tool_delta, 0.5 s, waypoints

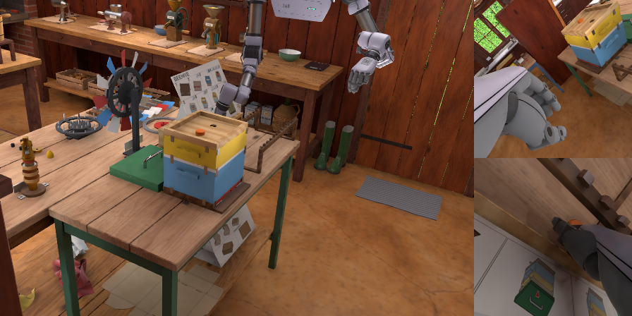R -76 866 1970, -75 61 26, 47 76 -44, 30, tips 55 104 74, 30 140 101, 5 157 97, -20 145 97, -44 122 85. L 540 554 1791, -7 99 -8, 66 10 75, 24, tips 15 -27 125, 22 -66 126, 5 -66 125, -11 -40 66, -27 -38 59. Base. Camera 962, 4 46 89, 100 -8 0

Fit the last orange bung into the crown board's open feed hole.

R512511505485503501499t500500500i500503496m500498503r500500500l500500500 L500501500499500500499t500500500i500500500m500500500r500499500l500500500 B500500500
